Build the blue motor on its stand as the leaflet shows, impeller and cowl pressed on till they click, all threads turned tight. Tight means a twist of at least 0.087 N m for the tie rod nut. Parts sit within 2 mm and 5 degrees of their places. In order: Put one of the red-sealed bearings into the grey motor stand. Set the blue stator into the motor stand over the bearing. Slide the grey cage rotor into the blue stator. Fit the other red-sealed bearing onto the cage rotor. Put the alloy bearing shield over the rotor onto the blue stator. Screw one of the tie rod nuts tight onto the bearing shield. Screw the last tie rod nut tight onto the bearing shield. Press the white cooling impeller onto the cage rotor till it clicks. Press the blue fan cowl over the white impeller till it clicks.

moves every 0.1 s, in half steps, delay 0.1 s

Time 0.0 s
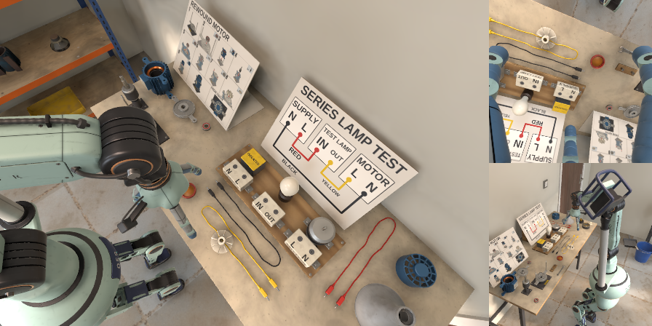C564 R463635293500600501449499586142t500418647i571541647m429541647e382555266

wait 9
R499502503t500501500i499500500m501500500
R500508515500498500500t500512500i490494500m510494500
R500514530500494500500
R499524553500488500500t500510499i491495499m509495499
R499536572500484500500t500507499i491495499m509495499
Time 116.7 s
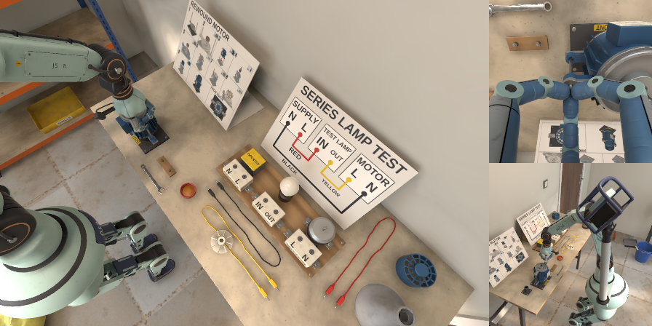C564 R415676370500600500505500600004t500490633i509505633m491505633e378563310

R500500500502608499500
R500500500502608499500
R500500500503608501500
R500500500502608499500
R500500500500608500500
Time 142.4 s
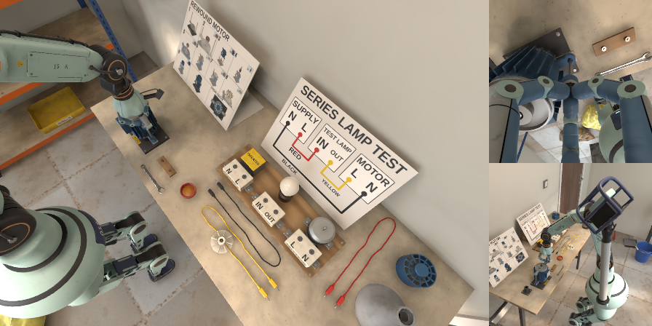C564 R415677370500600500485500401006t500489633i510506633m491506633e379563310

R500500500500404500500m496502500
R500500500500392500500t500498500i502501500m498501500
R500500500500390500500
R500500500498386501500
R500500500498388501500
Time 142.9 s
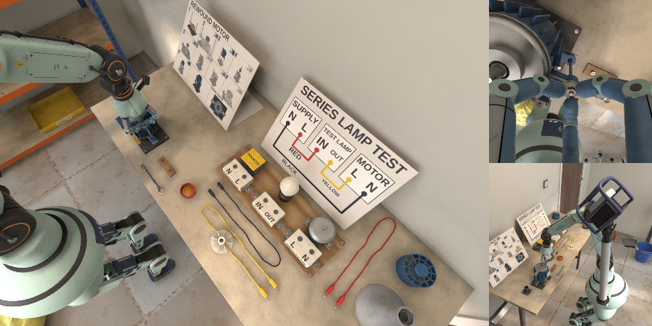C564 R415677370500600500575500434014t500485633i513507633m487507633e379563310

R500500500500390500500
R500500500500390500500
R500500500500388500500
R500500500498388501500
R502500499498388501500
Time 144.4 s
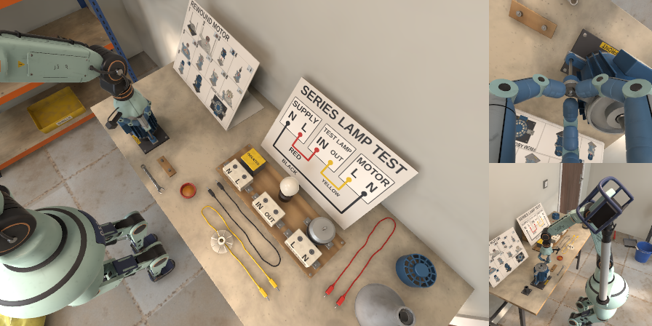C564 R415677370500600500422500562014t500485633i513508633m487507633e379563311

R500500500500390500500
R500500500500390500500
R500500500498396501500
R500500500500436500500
R500500500500478500500
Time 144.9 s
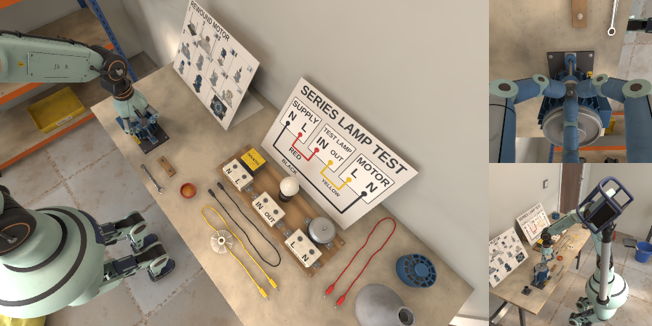C564 R415677370500600500403500477014t500485633i513508633m487507633e379563310

hold
hold
R501500502500502500500t500505500i495497500m505497500
R500500500500504500500
R500500500500516500500t500505500i495497500m505497500
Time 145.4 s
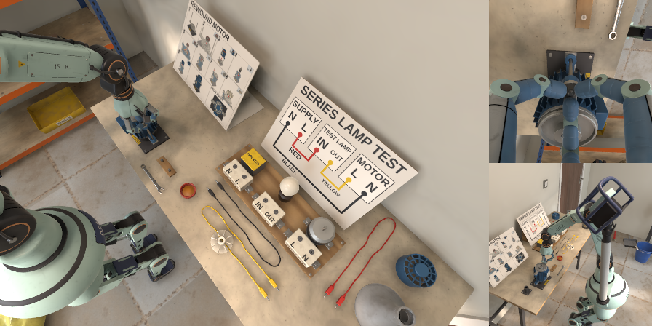C564 R415677370500600500403500476006t500489633i510506633m490506633e379563311

R500500500500532500500t500505499i495497499m505497499
R500500500500564500500t500503497i494497495m505497495
R500502500502592499500
R500502500502606499500m505497495
R500500500500608500500t500504497m506497496
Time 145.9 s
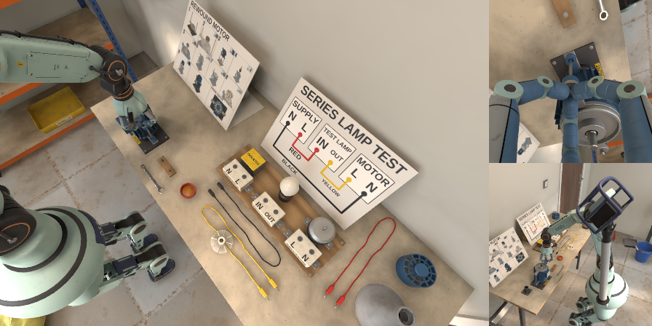C564 R415677370501600501409500541004t500490633i509505633m491505633e379563310

R500500500500608500500
R500500500500608500500t500505497i493496495m508496495
R500500500500610500500
R500500500502608499500t500506496i492495494m509495494
R500500500502610499500t500507495i491494493m510495493
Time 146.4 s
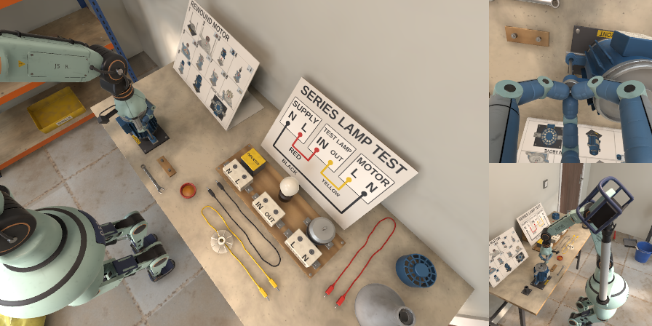C564 R415677370501600500500500600004t500490633i509505633m491505633e379563310

R500500500500606500500
R500500500500588500500t500508494i490494491m511494491
R500500500502570499500i489493491m512494491
R500500500502564499500
R500500500500562500500t500509493i487493489m513493489
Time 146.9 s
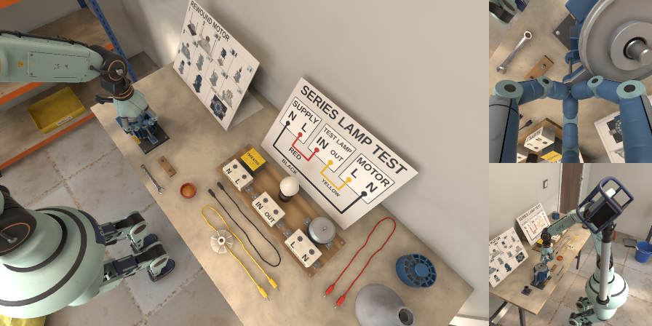C564 R415677370501600500564499577004t500490633i509505633m491505633e379563310

R498500501500562500500
R500500500502564499500t500510492i486492488m514492488
R500500500502562499500
R500500500500562500500t500511492i485491487m515491487
R498500501501562502500t500512491i484491486m516491486
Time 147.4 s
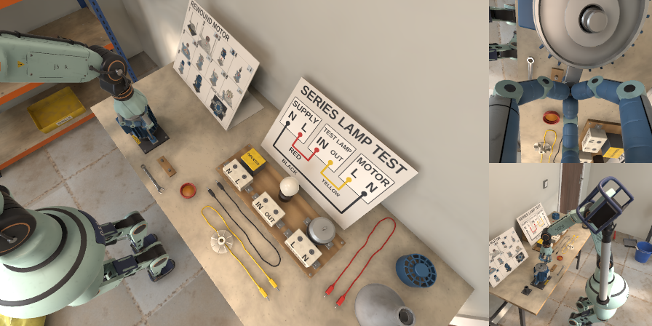C564 R415677370501600500596499528004t500490633i509505633m491505633e379563311

R498500501500562500500
R500500500500562500500i483490485m517490485
R500500500502564499500t500513490i482490484m518490484
R500500500502564499500
R498500501500562500500t500514489i481489483m519489483
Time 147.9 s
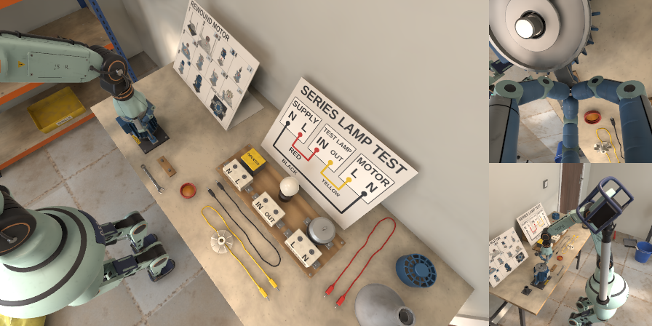C564 R415677370500600500593500464004t500490633i509505633m491505633e379563310

R500500500500562500500i480489481m519488481
R500500500500558500500t500515488i480488481m520488481
R500500500500536500500t500515487i479488480m520488480
R500500500500512500500t500516487i478488479m521487479
hold
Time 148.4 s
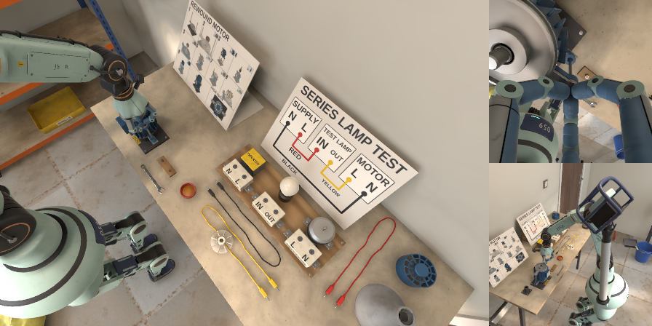C564 R415677370500600500576500435004t500490633i509505633m491505633e379563310

Rt500517486i478487478m522487478
R500500500500502500500t500517485i478487477m523487477
R500500500500518500500i477486476m523486476
R500500500500538500500
R500500500500546500500t500518484i476486475m524486475
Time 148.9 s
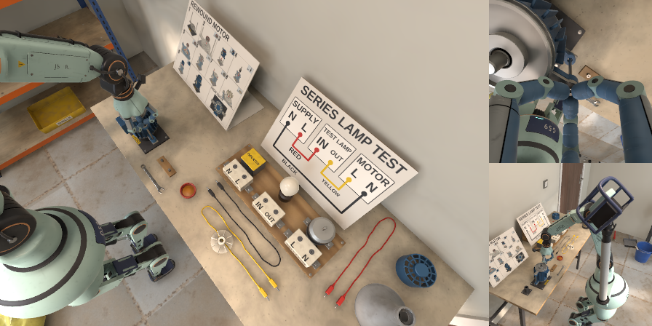C564 R415677370500600500566500425005t500490633i509505633m492505633e379563311

R500500500500546500500t500519483i475486473m524485473
R501502502500530500500
hold
hold
hold
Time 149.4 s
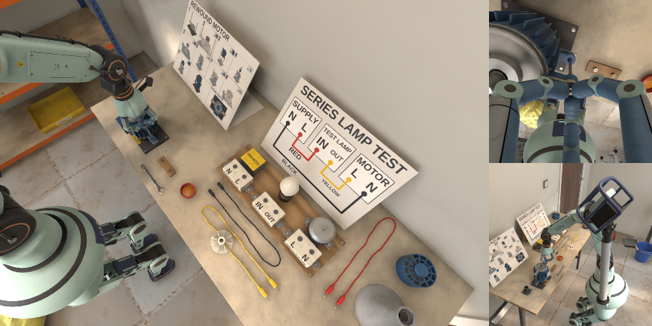C564 R415677370500600500549500413005t500490633i510504634m492506633e379563311

R500500500t500511492i485492488m514491488
Rt500499500i499500500m501500500
R500498500500502500500t500498500i502501500m498501500
R500494500t500495500i504502500m496502500
R503478497500498500500t500490500i509505500m490505500
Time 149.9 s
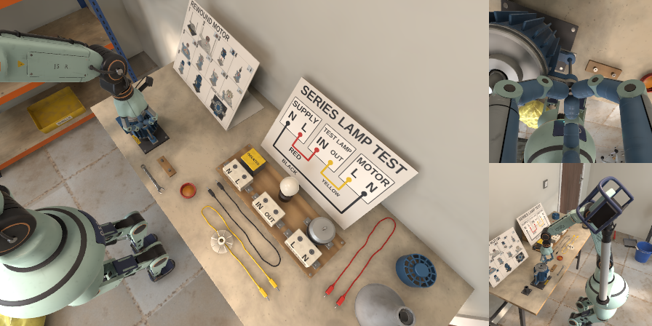C564 R415676370500600500548500412009t500487633i511505634m491507633e378563310

R509464490500494500500t500486500i512508499m487507499
R524462465500480500500
R543470439500462500500t500495499i505504499m494503499
R558490419500442500500
R568508411498428501500m499500500
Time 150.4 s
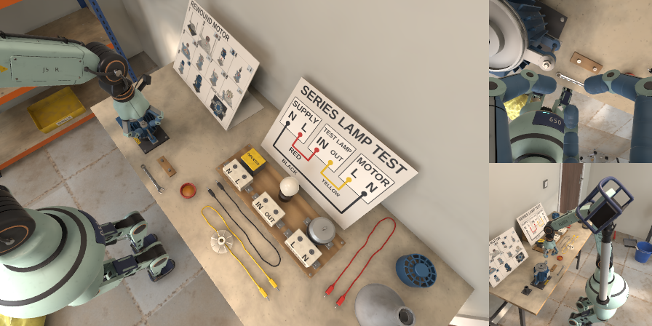C564 R424669358500600501571500429036t500474632i522513632m478513632e376560302

R572516405498420501500
R570518406497418499500
R569520404497416499500
R571520403499416498500
R570524406500418500500
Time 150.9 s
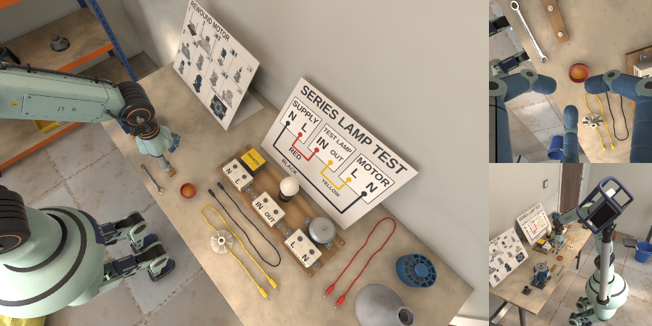C564 R446674330500600502600500507036t500474632i523513632m478513632e381560299

R568530406497418499500
R568540411497418499500
R566552412497418499500
R565558414499418498500
R562560418499418498500
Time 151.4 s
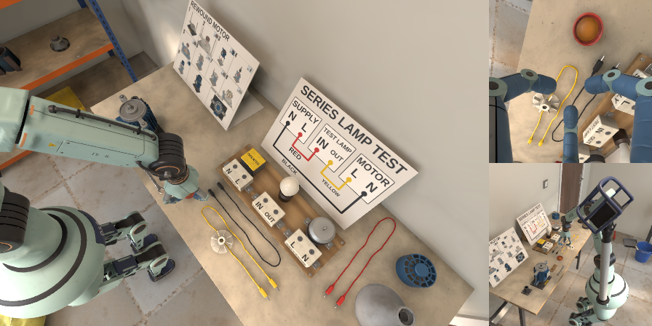C564 R462685308499600501572500570036t500474632i523513632m478513632e397566297

R562562418497418499500
R562562418497418499500
R554556425499422498500
R546548436499428498500
R533536455499446498500
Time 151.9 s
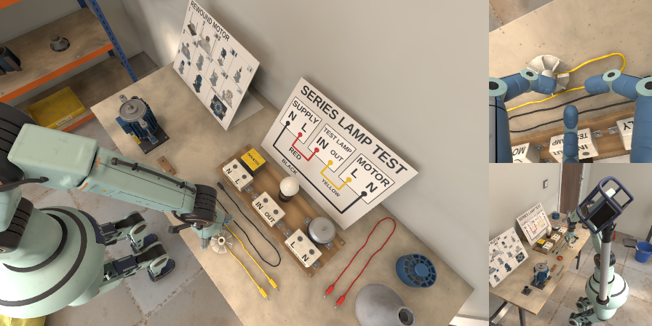C564 R478700287499600501506499600036t500474632i523513632m478513632e415578291

R521522473499466498500
R510512487499484498500
hold
hold
hold
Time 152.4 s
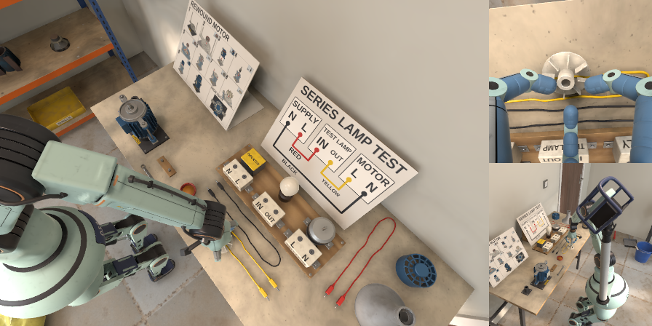C564 R480703283500600500490500600036t500474632i523513632m478513632e418580289

R506518499
R512536497497498499500
R510538498
R504530498
R499516498
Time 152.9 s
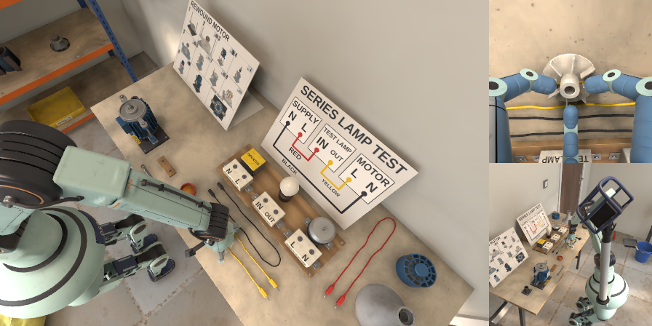C564 R482710283500600499489501599036t500474632i523513632m478513632e423585289

hold
R500500500
hold
Rt500505500i496498500m504497500
hold
R500498500t500504500i496498500m504497500
Rt500503500i496498500m504498500
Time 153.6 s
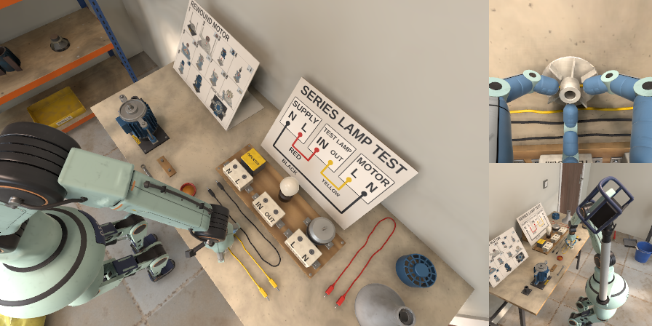C564 R482711283501600499489501599028t500479632i519511632m481511632e423585289

Rt500503500i496498500m504498500
Rt500503500i496498500m504498500
Rt500503500i496498500m504498500
Rt500499500i496497500m499500500
Rt500502498i496497497m505497497
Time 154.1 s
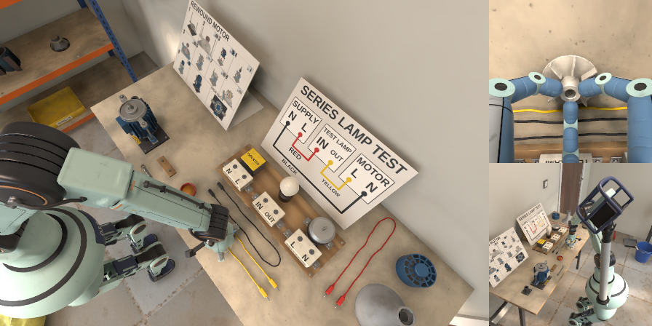C564 R482711283501600499489501599020t500482633i515509633m485509633e423585289

hold
R500500500t500504498i496498497m506497497
R500488500
R500476500
R500470500
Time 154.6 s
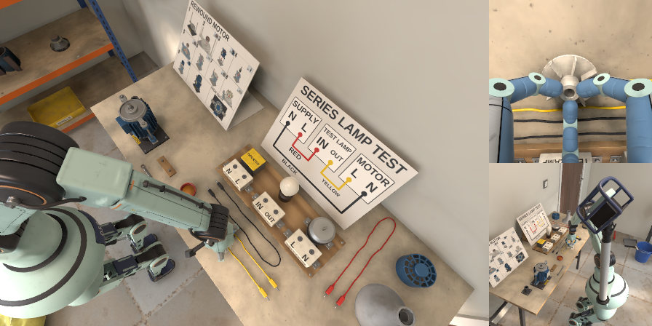C564 R482709283501600499489501599018t500482632i514508632m485508632e422583289

R500474500t500504498i495497497m506496496
R500486500
R500496500t500505497i494496496m508495495
hold
Rt500507496i493495495m509495494
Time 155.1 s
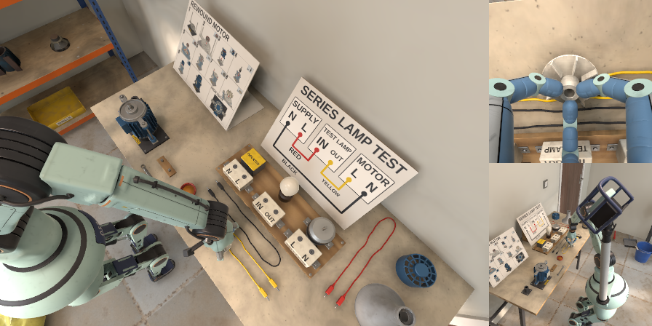C564 R482705283501600499489501599018t500482632i514508632m485508632e420581289

R497498503i492495494m510495493
R490490513t500508496i491495494m511494493
R481480526500498500500i491494493m511494492
R467464543500496500500t500508495i490493493m512493492
R452452561500494500500t500509495m513493491
R443442573501494502500t500510494i489493492m514492490
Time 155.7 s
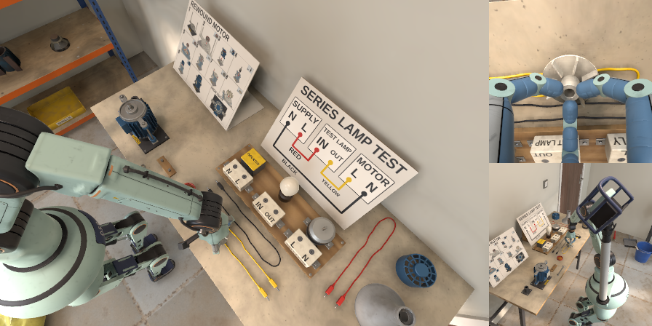C564 R476699290501600499487501599018t500482633i513508632m485508633e411575293

R439438580501494502500i488492491
R438436582501492502500t500511493m515492489
R436436583501492502500i487491490m516492488
R435440586501492502500t500512492m517491487
R434446588501492502500i486490489
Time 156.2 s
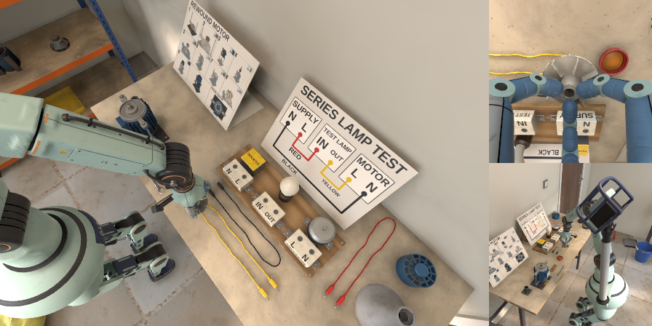C564 R457680315501600499480501598017t500482633i513508632m485508633e391564298

R432456589501494502500
R430464593503494501500t500513491i485490488m518490486
R428472595503492501500t500514490i485489487m519490485
R427476598501492502500
R427476598501494502500i484489486m520490484
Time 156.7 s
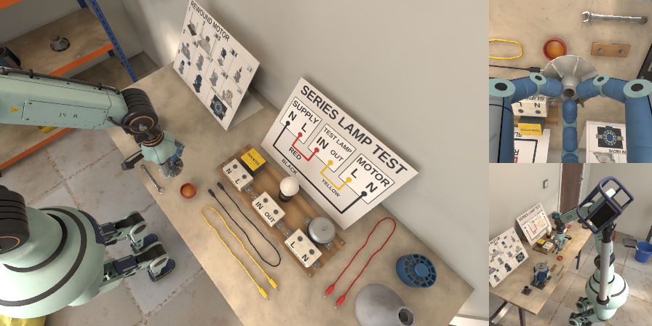C564 R437671340501600499473501596017t500482633i513508632m485508633e378560299

R427476598503494501500
R428478595503492501500
R427478598502492504500
R426478601502492504500
R426482599503492501500
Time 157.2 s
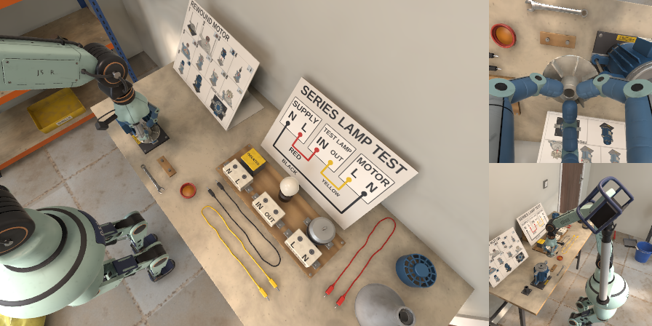C564 R419665363501600499467501594017t500482633i513508632m485508633e375560303

R432488589503494501500
R442496576501494502500
R459504555
R474510536501496502500
R488506518503498501500
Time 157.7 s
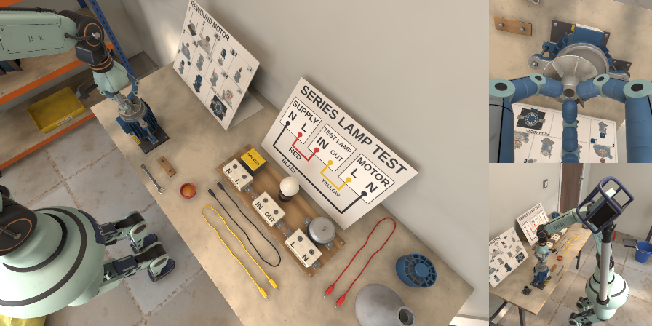C564 R404663383501600499462501593017t500482633i513508632m485508633e375562311

hold
Ri484488486
R502502499501500502500
hold
R500500500
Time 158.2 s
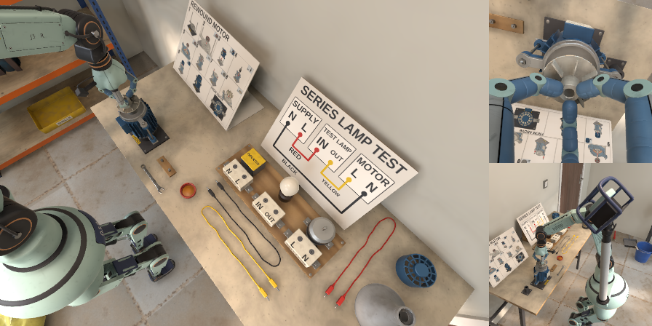C564 R403664384500600500462500592017t500482633i513508632m485508633e375562312

Rt500511492i489490490m516492488
R498500501496496495500t500510493i490490492m515493490
R497504503492494492500
R498508505493496494500
R499510503
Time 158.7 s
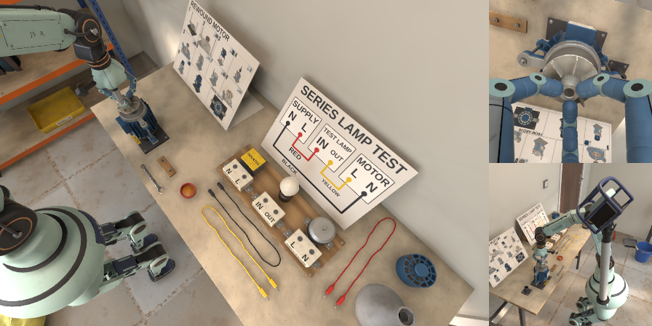C564 R403665385503600496459505591017t500482633i514508632m485508633e375563314

R500510500
R500510500
R500512500
R500512500
R500510500
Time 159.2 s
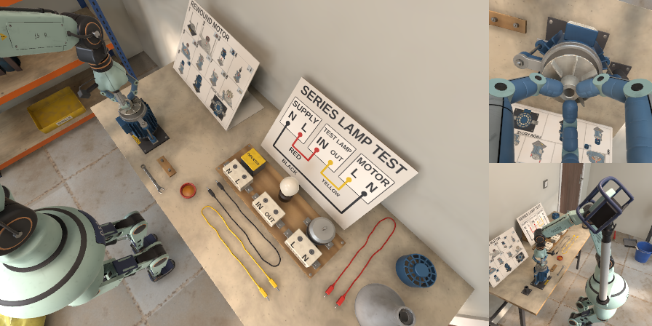C564 R403668385504600496459505591017t500482633i514508633m485508633e375564315

R500510500
R500512500
R500512500
R500500500t500512491i488490490m516492487
Rm516492488
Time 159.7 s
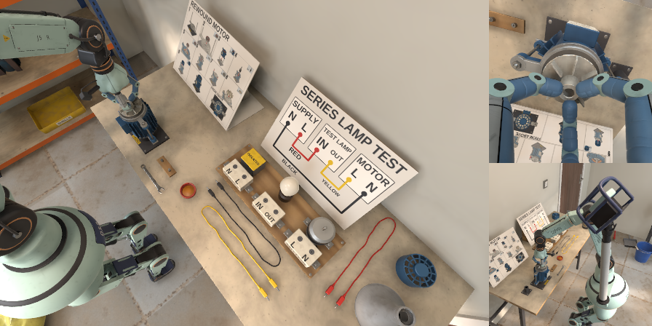C564 R403669384504600496459505591018t500482633i514507632m485507633e376564316

hold
hold
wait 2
R499504498t500511492i490491492m515494489
R499508498
R500512500t500512492i489490492m516493489
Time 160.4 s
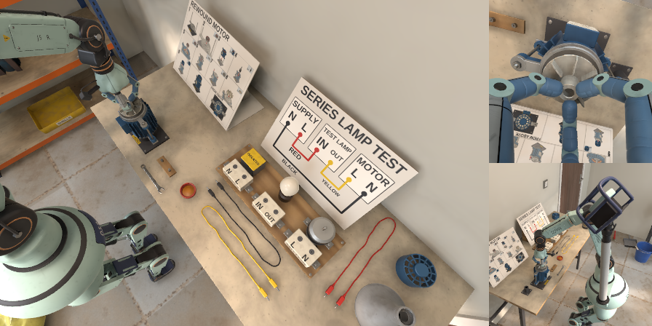C564 R403669384504600496459505591018t500482632i514508632m485507632e375564316

R500514500t500513491i487489490m517492487
R500518500t500515490i486489488m519491485
R500520500i485488488m520491485
R499522498t500515491i482490486m519490485
R499524498
R500526500
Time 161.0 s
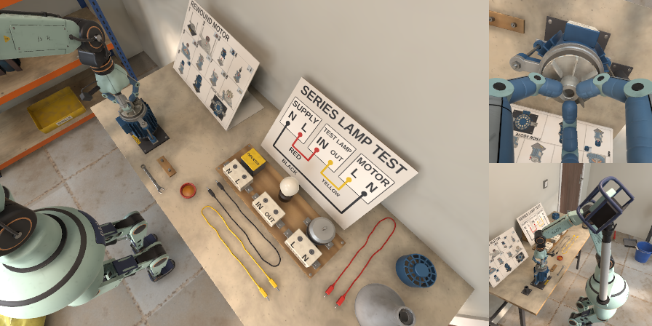C564 R403670384504600497459505591018t500482632i514508631m485508632e376564316

R500526500
R500526500
hold
R500518500
R500510500
R500502500
R500496500
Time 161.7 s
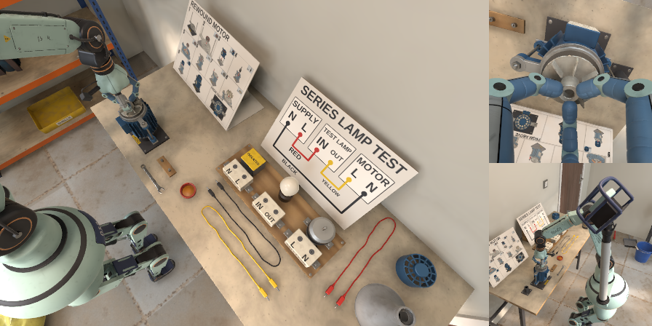C564 R403669384504600496459505591018t500482632i513508632m485508632e376564316

R500496500
Rt500513491i484490487m518491486
Ri483490486m519490485
Rt500514490i483489485m520489484
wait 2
R500496500t500508495i490494493m511494493
Rt500500499i499500500m501500500
R500494500t500498500i502501500m498501500
R500492500t500495500i504502500m496502500
R500480500t500492500i508504500m493504500
